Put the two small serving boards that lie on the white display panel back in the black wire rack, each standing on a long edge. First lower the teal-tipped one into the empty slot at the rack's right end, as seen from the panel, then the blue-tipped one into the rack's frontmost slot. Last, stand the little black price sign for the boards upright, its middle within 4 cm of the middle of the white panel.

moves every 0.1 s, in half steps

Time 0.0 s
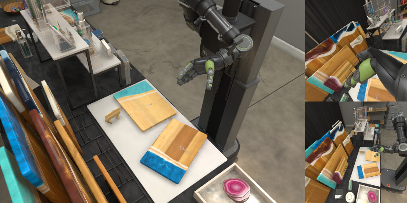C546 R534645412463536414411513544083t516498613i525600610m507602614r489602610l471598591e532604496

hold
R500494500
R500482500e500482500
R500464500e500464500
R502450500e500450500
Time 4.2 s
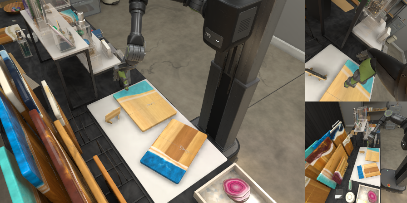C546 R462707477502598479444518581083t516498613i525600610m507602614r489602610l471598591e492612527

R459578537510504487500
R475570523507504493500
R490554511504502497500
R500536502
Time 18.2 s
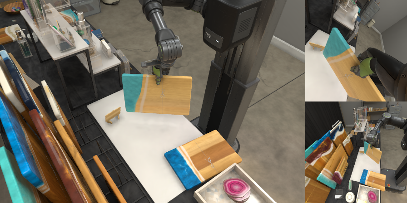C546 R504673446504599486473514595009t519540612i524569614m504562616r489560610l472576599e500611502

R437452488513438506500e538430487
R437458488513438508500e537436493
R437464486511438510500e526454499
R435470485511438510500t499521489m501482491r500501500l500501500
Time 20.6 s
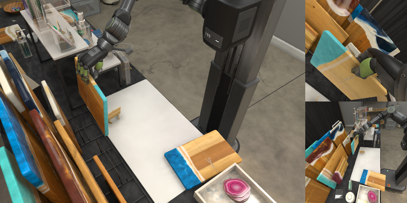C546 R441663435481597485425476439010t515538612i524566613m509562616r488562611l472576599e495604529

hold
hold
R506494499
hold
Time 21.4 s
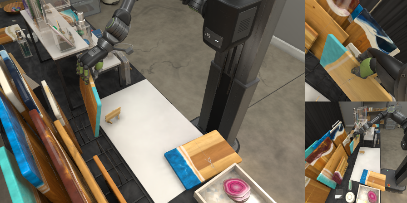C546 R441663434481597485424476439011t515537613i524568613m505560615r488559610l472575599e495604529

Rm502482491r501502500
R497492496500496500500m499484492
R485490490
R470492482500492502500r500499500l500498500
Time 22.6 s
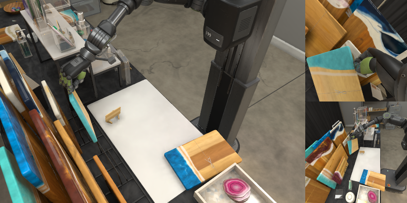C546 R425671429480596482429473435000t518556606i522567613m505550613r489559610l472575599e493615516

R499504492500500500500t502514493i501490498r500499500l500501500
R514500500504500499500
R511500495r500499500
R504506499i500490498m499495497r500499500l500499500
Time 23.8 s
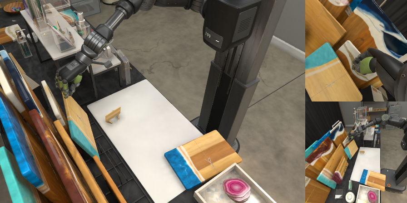C546 R421672425478596481430471435000t518547612i525566613m506554613r489555611l472573599e493618513

R483506488497500504500i500496499l500503500
R483506490497500504500t498494501l500505500
R485504490497500504500i500501500
R489506490499500504500
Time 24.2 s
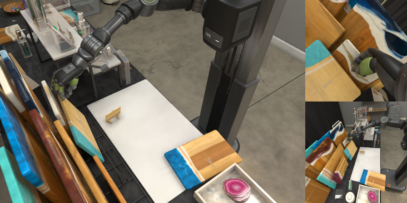C546 R418674423477595480430469435001t516542613i525563612m506555614r489555611l472577599e494623509

R495502493
R500500498500500502500t500498501i500502501
R502498500i500505501l500501500
Rt502512496i499500500m500498499r500503500l500499500
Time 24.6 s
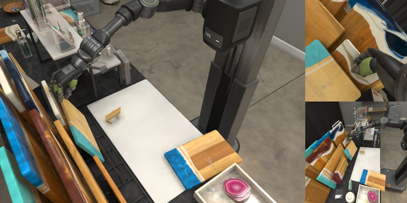C546 R417674423476595480431468435005t516539613i525567613m506555614r489555611l472577599e494624507

Rt503525489i499491498m500494498r500502500
Rt504526488i499490498
R503500504500502500500t501508496i500501500m500502500r500506501l500501500
R504500513500506500500t499484502i501511501m500517502r500514501l500502500
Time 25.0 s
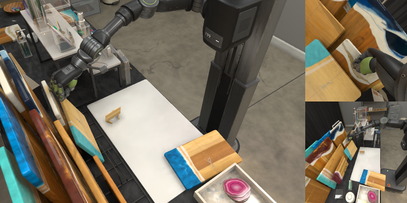C546 R417675423475595480430468436000t517551610i524562612m506556614r489560612l472576599e494624508

R507504523500510500500t498471504i501517502m500519501r500517500l500504499
R508506529498512500500t499474504m500519500r500517500
R509512538498514498500t500483502m500511499r500509499
R507512537498516498500i500505500r500505499
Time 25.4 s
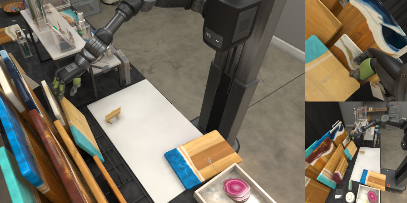C546 R417677429474595481425468442035t516524614i525576614m506577615r489577612l472577599e493619512

R501514538500520498500
R495516536502520498500
R485518536504522497500
R479520536506522497500
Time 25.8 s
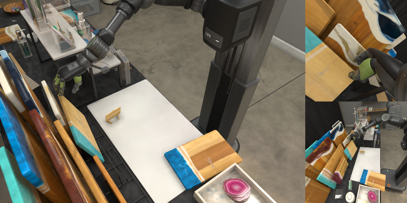C546 R415680436474596486417470453038t517523614i525577614m506578614r489579611l472577599e493617514

R477520535506522499500
R475520535506522499500
R477518535504522499500
R480518532504520499500
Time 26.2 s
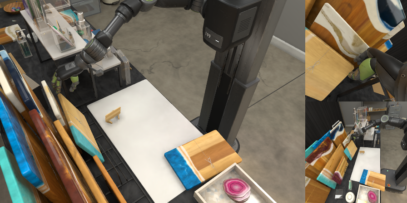C546 R410685444474596494410473465038t517523614i525577614m506578614r489579611l472577599e493620512

R485512524504516499500
R490508515504510501500
R497502508502506500500
hold
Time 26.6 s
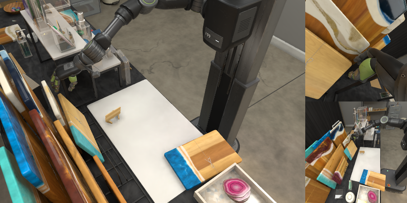C546 R408686447474596497408474470038t517523614i525577614m506578614r489579611l472577599e493622511

hold
R502498498
R498500500
R494504501
R490508503
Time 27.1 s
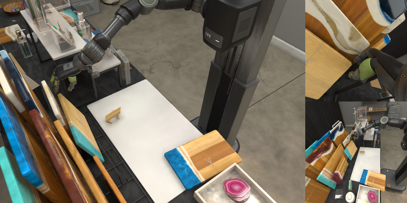C546 R407687447474596497408474470038t517523614i525577614m506578614r489579611l472577599e493623510

R488512502
R490516503
R494520501
R498524498
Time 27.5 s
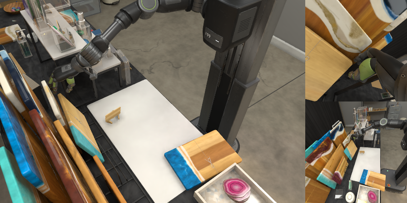C546 R404690447474597497408474470038t517523614i525577614m506578614r489579611l472577599e494627508

R500524498
R504524499
R506520499
R513516496i500501500
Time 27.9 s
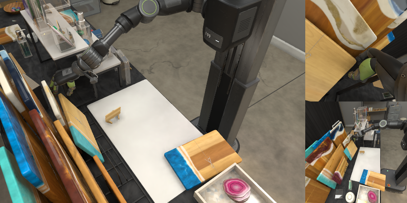C546 R404695447474596497408474471039t517523614i525577614m506578614r489579611l472577599e494631507

R515506496
R521500497
R524498501
R528498504
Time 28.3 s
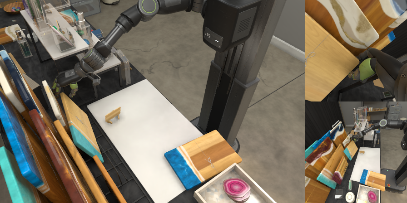C546 R407696447474596497408474471040t517522614i524580614m506578614r489579611l472577598e494628508

R527496508i501499500
R524496505
R520498505i501498500
R512498502
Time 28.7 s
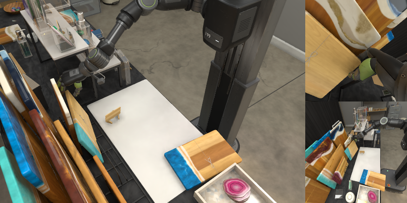C546 R411696448474596497408474470039t517522614i525577614m506578614r489579611l472577598e493624511

hold
Ri501502500
hold
Ri500503500
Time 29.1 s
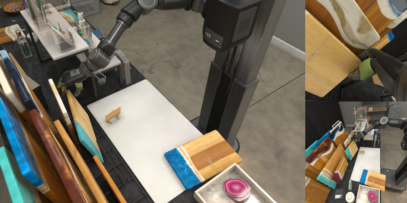C546 R411696448474596497408474470039t517522614i526577614m506578614r489579611l472577598e493624511

hold
Ri500502500
R502496502i500501500
hold
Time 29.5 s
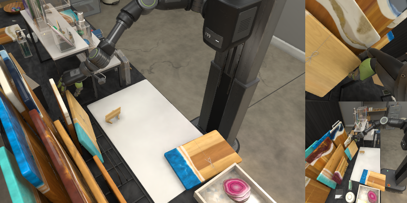C546 R411696448474596497408474470040t517522614i525579614m506578614r489579611l472578598e493624512

hold
Ri499499500
hold
Ri499498500
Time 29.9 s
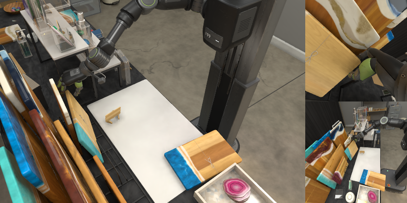C546 R411696448474596497408474470040t517522614i525580614m506578614r489579611l472578598e493623512

hold
hold
R508498503i500499500
R512498504
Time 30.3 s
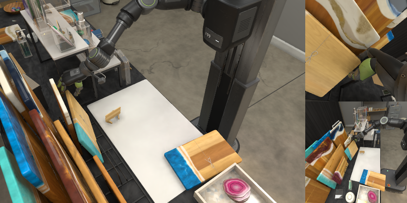C546 R411696449474596497408474470039t517522614i524578614m506578614r489579611l472578598e493623512

R516498502500494500500
R519498496498488498500
R520498485498486498500i501500500
R520496474498486498500
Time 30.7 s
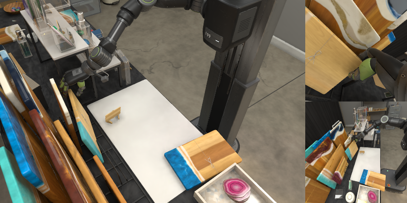C546 R414696448475597495410475465039t517522614i525578614m506578614r489579611l472578598e492621514

R521498462500490498500
R522498458
R524498453
R525496451498498500500
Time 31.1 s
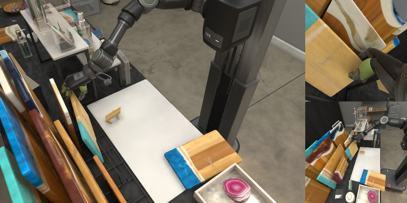C546 R418696440476597494411476461039t517522614i525578614m506578614r489579611l472578598e493622510

R525496447
R525498445498496498500
R526500443498496498500
R526498441498496498500
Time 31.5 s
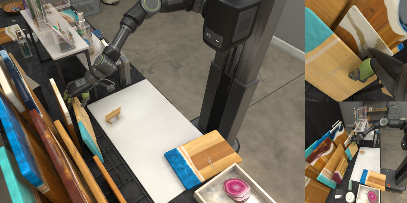C546 R422696431478597493412476460039t517522614i525578614m506578614r489579611l472579598e496625503

R528498441498496498500
R526496443
R523498451498496500500
R517498464498498500500
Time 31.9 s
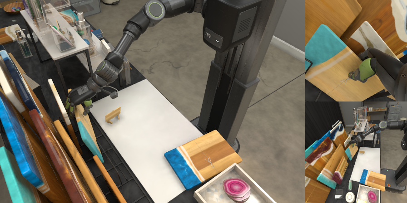C546 R427696419479597491412477457039t517522614i525578614m506578614r489579611l472579598e500629496

R511498481
Ri499500500
hold
hold
R502496500500498500500t500506500i500497500m500495500r500495500l500495501
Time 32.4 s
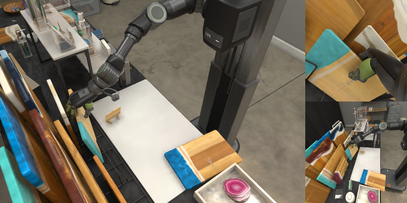C546 R428696417480597490412477457039t517522614i525578614m506578614r489579611l472578598e501631494

R502496500500494500500
R502496500500492500500m500495500r500495500l500495501
R502496500500490500500t500505500i500498500m500495500r500495500l500495500
R502494500500488500500t500505500i500498500m500495500r500496500l500495500
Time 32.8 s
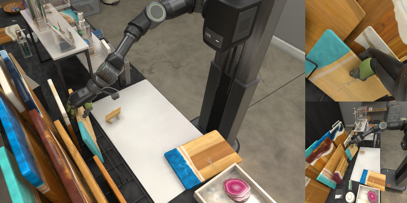C546 R428696416480597490414478454030t517528614i525576614m506573614r489573611l472573599e500630495

R502494500500488500500t500505500i500498500m500495500r500496500l500497500
R504496501500490500500t500501500i500502500m500495500r500496500l500500501
R504496501500492500500m500495500r500496500
Ri500502500m500494500r500496500l500498500
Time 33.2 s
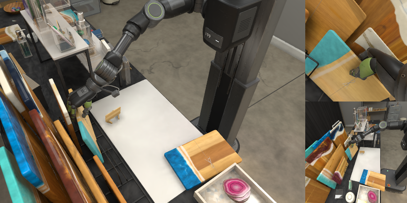C546 R428695417481598488418478447024t517530614i525577614m506565615r489568611l472570599e499630497

Ri500502500m500494500r500496500l500495500
Rm500494500r500495500l500499500
Rm500494500r500495500
Rm500494499r500495500
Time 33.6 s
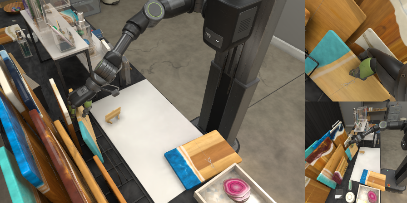C546 R428695416481598488418478447023t516530614i525579614m506559615r489562611l472565600e499630497

Rt501514496i500495500m500497498r500501500l500499500
Rt503526490i499489499m500495496r500503500
Rt504534484i499485498m500492495l500498500
Rt504531486i499489499m499490495
